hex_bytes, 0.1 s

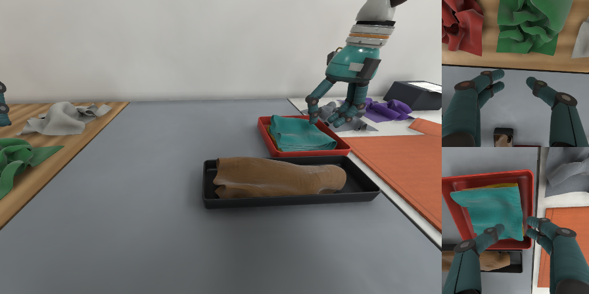R 249 178 339, -7 100 -1, 100 7 5, 36, tips 0 -27 145, 12 26 147, -12 26 147. L -367 123 208, 0 100 -1, -6 1 100, 36, tips 0 27 145, 12 -26 147, -12 -26 146. Base. Head 0 38. Camera 248, 0 62 79, 100 0 0

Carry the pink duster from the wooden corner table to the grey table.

7F57E57B37DB80280FB5C800800800800800800800800800800800800800800800B4A800800800800800800800800800800800800800800
